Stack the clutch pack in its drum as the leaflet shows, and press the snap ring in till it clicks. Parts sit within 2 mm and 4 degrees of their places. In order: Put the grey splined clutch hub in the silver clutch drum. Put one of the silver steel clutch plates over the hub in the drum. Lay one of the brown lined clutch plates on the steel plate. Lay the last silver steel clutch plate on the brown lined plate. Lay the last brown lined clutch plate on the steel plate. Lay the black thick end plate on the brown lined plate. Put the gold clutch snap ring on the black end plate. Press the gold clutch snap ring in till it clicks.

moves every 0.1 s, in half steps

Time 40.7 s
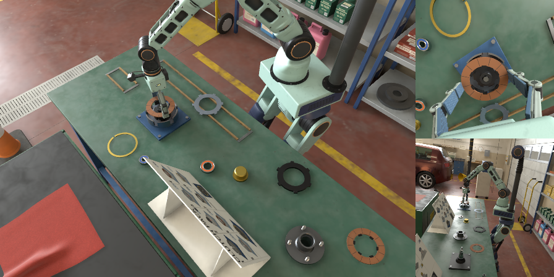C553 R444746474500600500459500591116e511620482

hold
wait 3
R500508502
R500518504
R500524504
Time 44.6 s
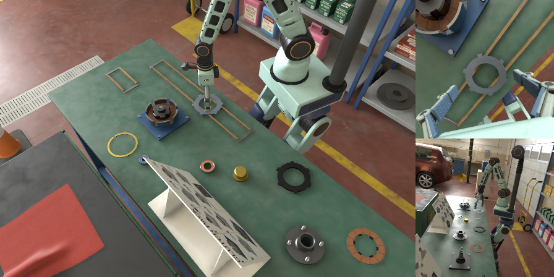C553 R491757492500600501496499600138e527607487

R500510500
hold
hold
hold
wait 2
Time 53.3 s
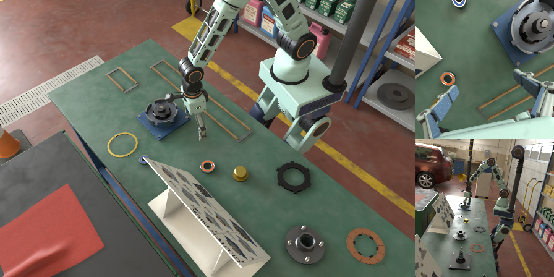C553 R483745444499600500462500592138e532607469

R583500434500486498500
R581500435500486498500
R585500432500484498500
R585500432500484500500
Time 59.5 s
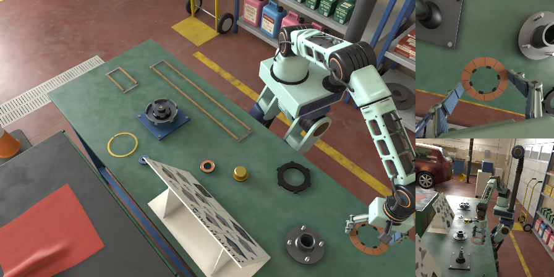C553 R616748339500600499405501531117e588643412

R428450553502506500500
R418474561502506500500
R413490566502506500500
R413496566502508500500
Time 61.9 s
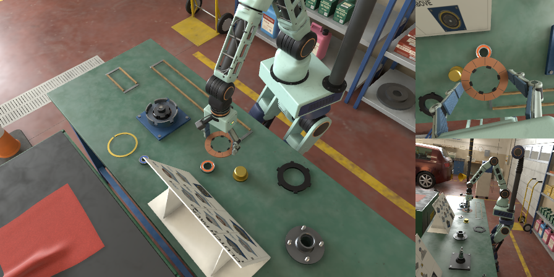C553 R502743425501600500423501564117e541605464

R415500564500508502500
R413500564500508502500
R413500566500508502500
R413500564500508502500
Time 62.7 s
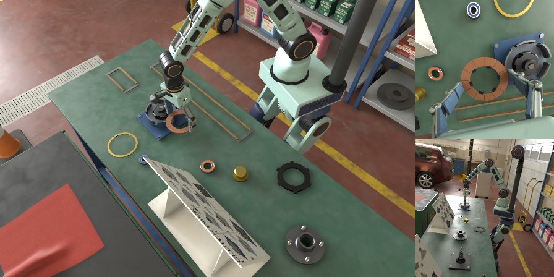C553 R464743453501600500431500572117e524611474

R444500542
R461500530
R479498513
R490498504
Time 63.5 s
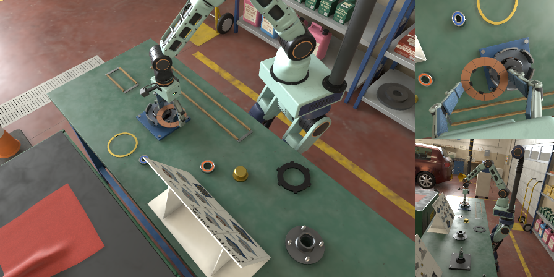C553 R457743459500600500432500573117e519614477

hold
B500499500
B501495500
B504488500
B506480500
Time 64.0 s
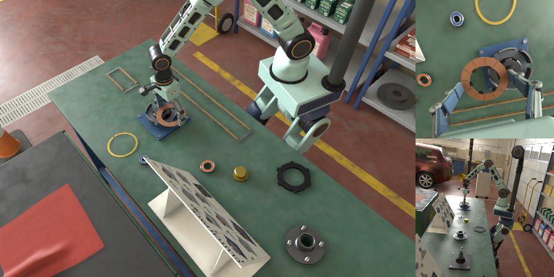C553 R455743460500600500432500573117e517614479

B507474500
B508471500
B508472500
B507476500
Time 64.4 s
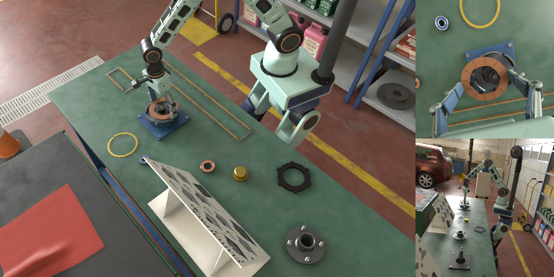C553 R447743470500600500432500573117e509614489

B505482500
B503491500
hold
hold
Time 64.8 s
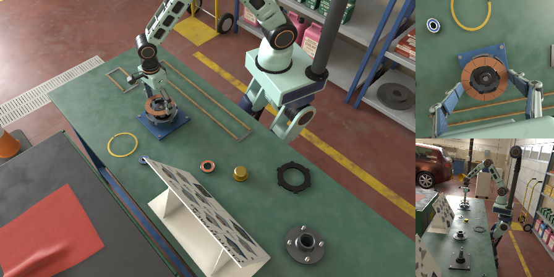C553 R443743474500600500432500573117e505614493

hold
hold
hold
R500504504500502500500
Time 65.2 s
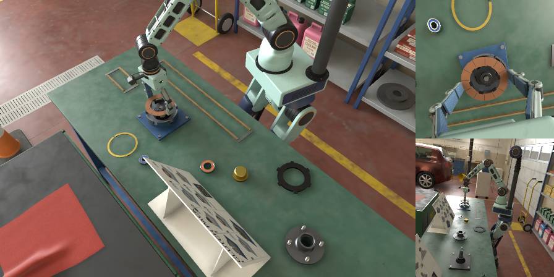C553 R444743474500600500432500573117e506614492

R502508508
R502512508500504500500
R500512504
R500510500
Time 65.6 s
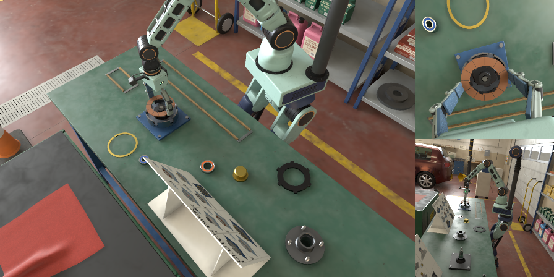C553 R444746475500600500433500575117e505615492

hold
R500500500
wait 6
R500508500
R500518500
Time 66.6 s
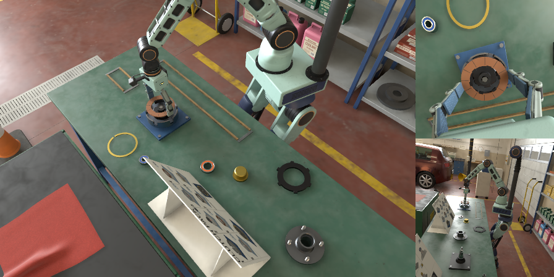C553 R444747475500600500433500575117e504615492

R500524500
R500524500
R500518502
R500510500
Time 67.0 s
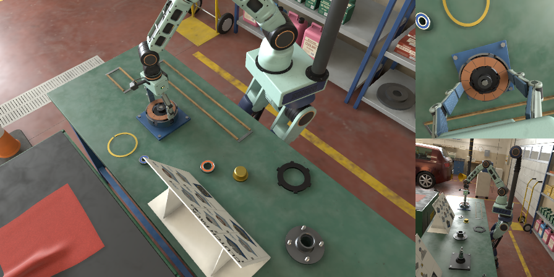C553 R444751475500600500433500575117e501618492

R500506500
hold
hold
R502502500500500500521
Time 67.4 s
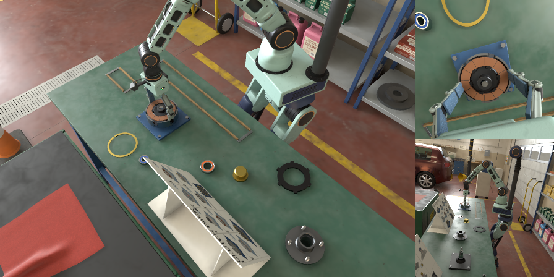C553 R444752475500600500433500575117e501618491

hold
hold
hold
hold
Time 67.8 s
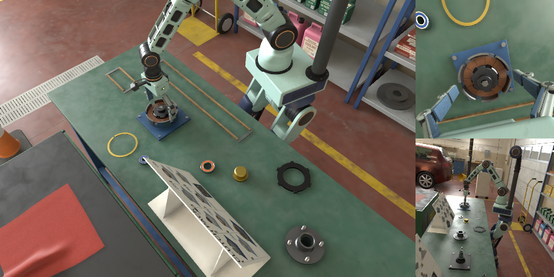C553 R444752475500600500434500575138e501618491

hold
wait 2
R500486500
R504474498
R523468487500498500500
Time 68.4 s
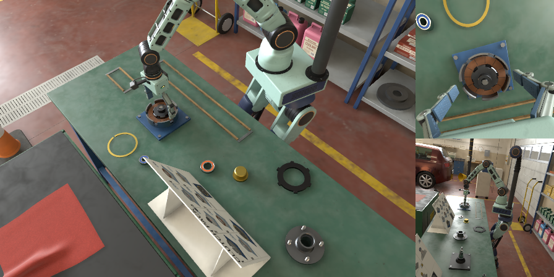C553 R444750475500600500434500575138e503617492

R545470472500494500500
R568478459500490500500
R584488450500490500500
R590496448500488498500
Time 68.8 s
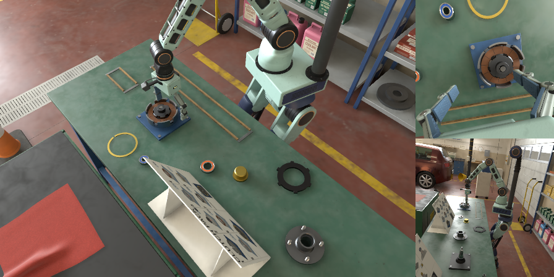C553 R458745467499600500429500571138e513610489

R590500448500486498500
R588500448500486498500
R588498448500486498500
R592500446500484500500
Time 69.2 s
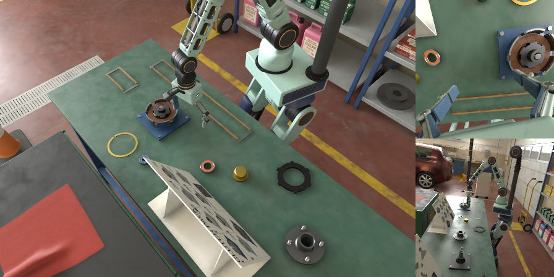C553 R478745455500600500422500563138e522605485

R590500448500484500500
R588500448500482498500
R590500448500482498500
R590500448500482498500
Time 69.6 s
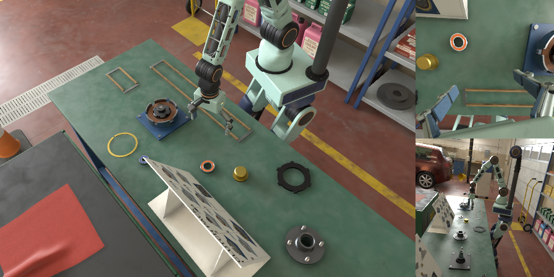C553 R498745443499600500414499552138e531603481

R590500446500482498500
R590500446500482498500
R592500446500482498500
R588500448498484500500
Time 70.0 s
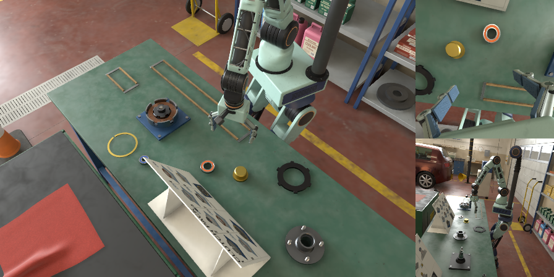C553 R518745431500600501408499540138e538602476

R588500446498482498500
R590500446500482498500
R592500444500482498500
R592502446500484500500
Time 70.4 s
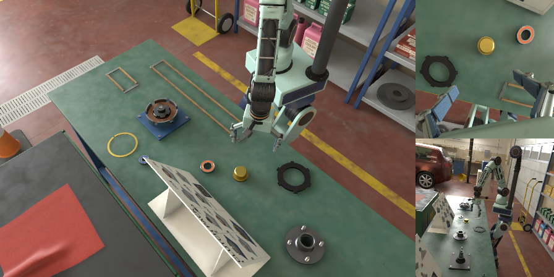C553 R538745419500600500404499527138e544603470

R588502448500486500500
R590500446498484498500
R590502448498484498500
R586512450500488498500
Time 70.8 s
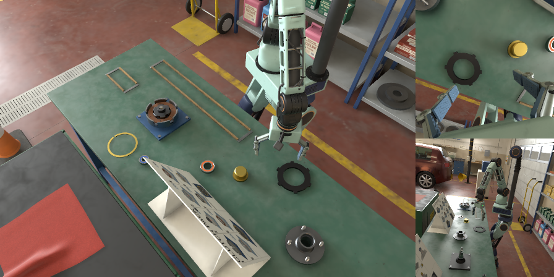C553 R558745408499600500401499515138e551607462

R582524453500488498500
R562540461498490498500
R541552474498492500500
R520548489498494500500
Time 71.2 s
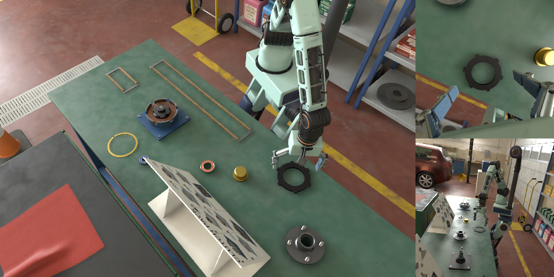C553 R572753399499600501400499508138e556614450

R506538496498496498500
R498522500
R498510500
hold
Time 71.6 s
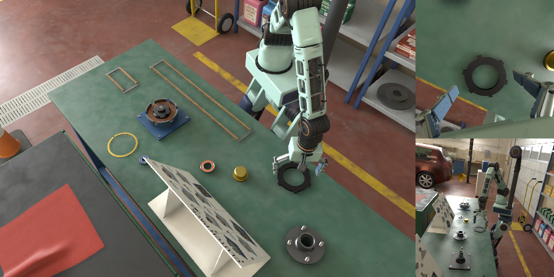C553 R573759399500600500400500506138e556617446

hold
hold
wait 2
R500514502
R500528504
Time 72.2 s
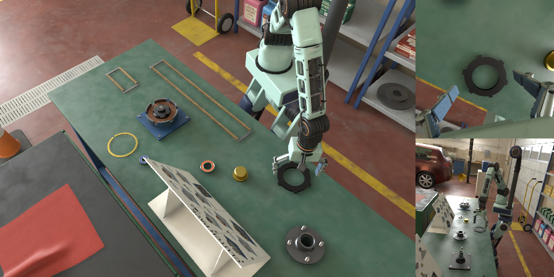C553 R572760399500600500400500506138e556618446

R500534506
R498532504
R498522502
R500510500
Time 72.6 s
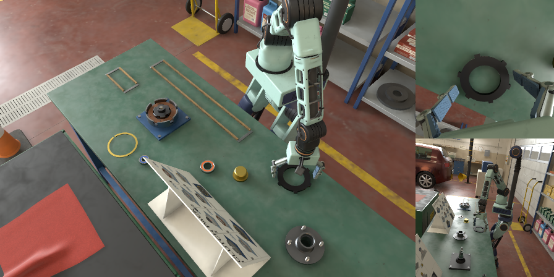C553 R572766400500600500400500506138e557621442

hold
hold
hold
R500500500500502502475
hold
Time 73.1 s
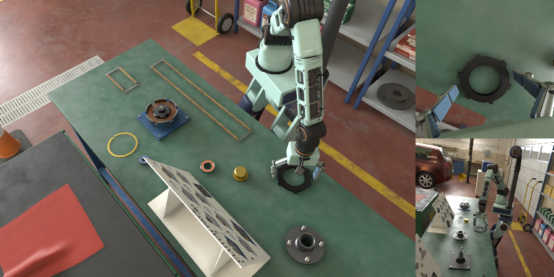C553 R572767400500600500400500507137e558621442

R500500500500500500500
hold
hold
hold
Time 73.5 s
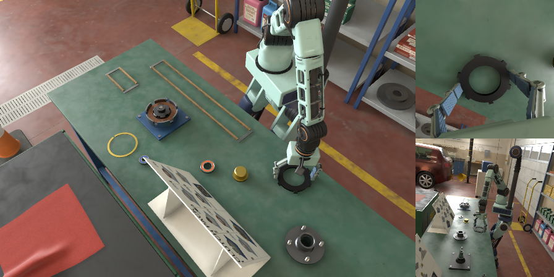C553 R572767400499600500400499507121e558621442

hold
hold
R500488500
R500468500
R498438500
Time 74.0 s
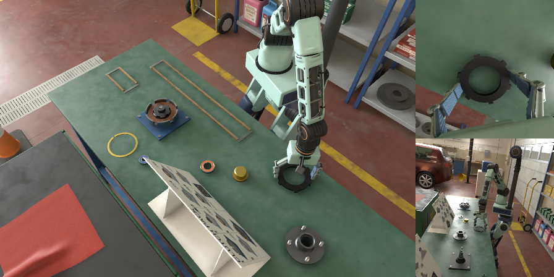C553 R572764400500600500400500507121e557619444

R492414504500502500500
R473410515500504500500
R453420526502504500500
R432446539502504500500
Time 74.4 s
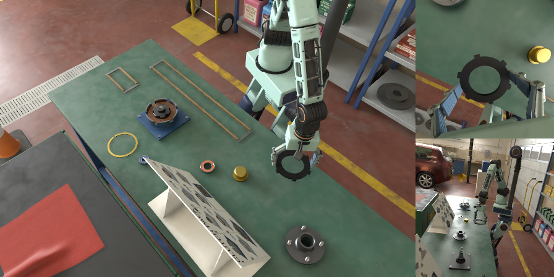C553 R567746403500600500400500509121e553609458

R418468547500504500500
R408484554500506500500
R408492554502506500500
R410498552502506500500
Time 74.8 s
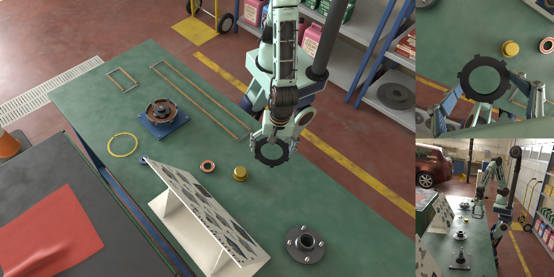C553 R548742414500600500401500513121e547603469

R410498550
R408498554500506502500
R410498554500506502500
R408498554502506500500
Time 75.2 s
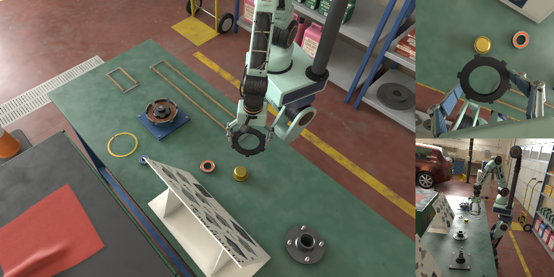C553 R528742426500600499401500516121e541602476

R406496552502506500500
R408496552500506502500
R408496552500506502500
R410498552500508502500
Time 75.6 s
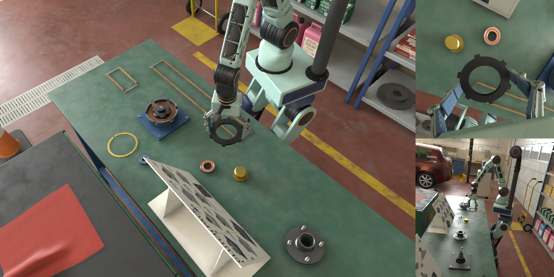C553 R508742438500600500402500521121e534602482

R408498554
R410498554500506500500
R410496552500506500500
R410498552502506502500
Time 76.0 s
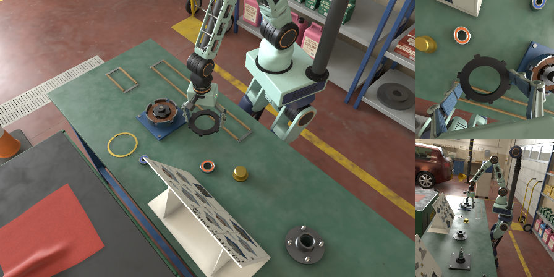C553 R487742450501600500403501525121e526603487

R410498552502506502500
R410498552500506502500
R410498552500506502500
R410496552500504502500
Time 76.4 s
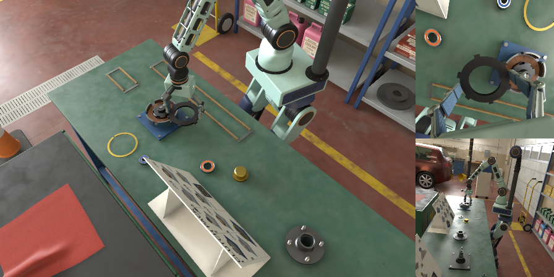C553 R467742461500600500404500529121e517607491

R410498550500504502500
R412500550
R422504545500504500500
R443508532
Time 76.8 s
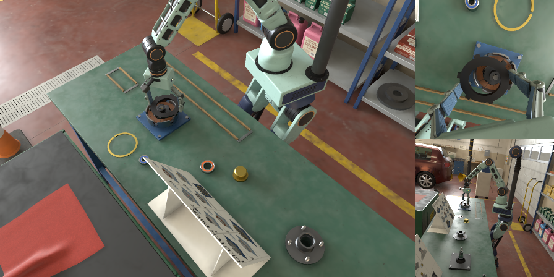C553 R448743472501600500405501532121e507613495

R467510519
R486506507
R496502502
R500500500500500502500
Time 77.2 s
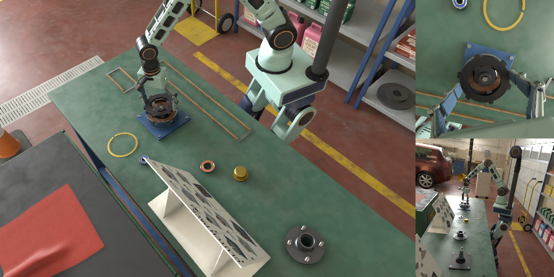C553 R443745475500600500405500532121e504615496

hold
hold
hold
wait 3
R502508502
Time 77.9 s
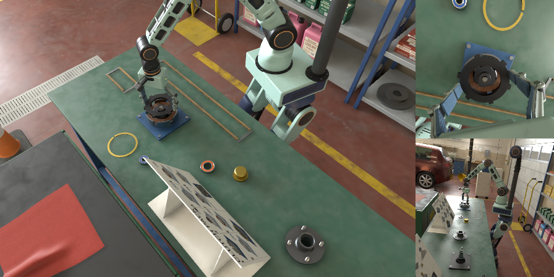C553 R443745475500600500405500532121e504615496

R502518502
R500524502
R500524500500502500500
R500518500
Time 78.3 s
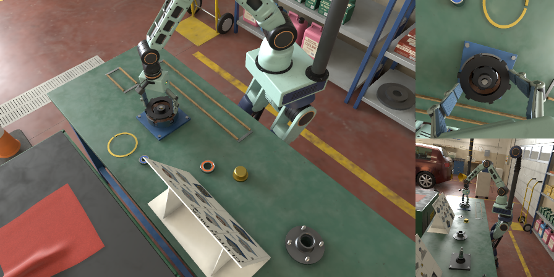C553 R444750475500600500406500533121e501617495

R502512500
R502506500
hold
hold
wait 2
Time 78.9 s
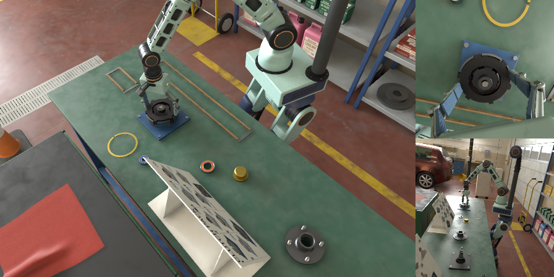C553 R444752475500600500406500533121e500618495

R500500500500500500517
hold
hold
hold
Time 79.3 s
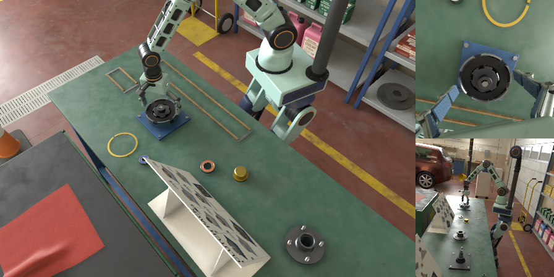C553 R444752475500600500406500533138e500618495

hold
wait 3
R500486500
R496474496
R481468485500508500500
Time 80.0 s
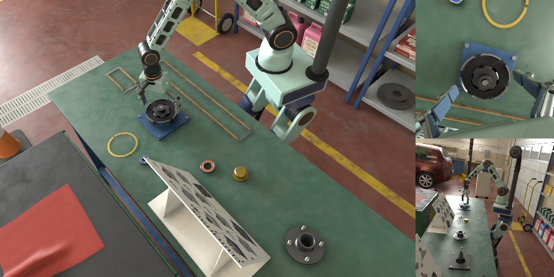C553 R443749475500600500406500533138e502617495

R465472469500516500500
R448480456500526500500
R438488447500534500500
R438496447500536500500
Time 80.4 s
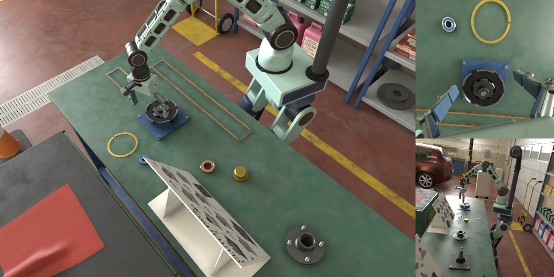C553 R433745466500600500414500550138e498621490

R440500448500536500500
R444500450500536502500
R444500452500536502500
R444504450500538502500
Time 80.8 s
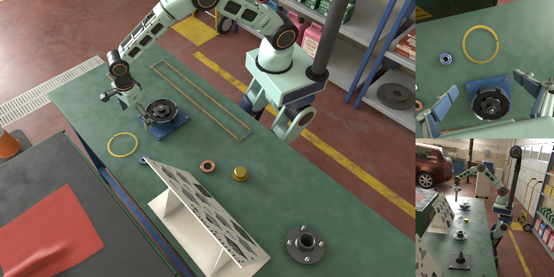C553 R420744455501600500431500572138e492632481

R444508452500536502500
R444516452500534502500
R446524454500534502500
R456538464500530502500
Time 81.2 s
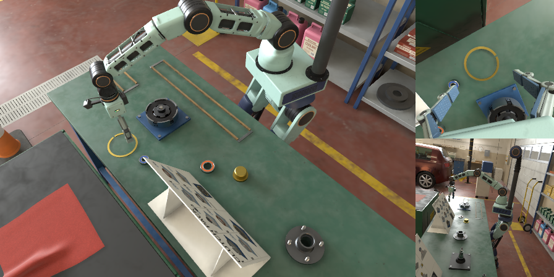C553 R408747445501600500453500588138e485648474

R471546475500522502500
R486546489500516502500
R496540498498510502500
R500526500498506502500
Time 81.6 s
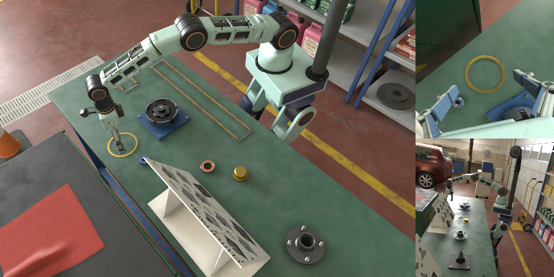C553 R404757441500600501465500594138e482659471

R500512500
hold
hold
hold
hold
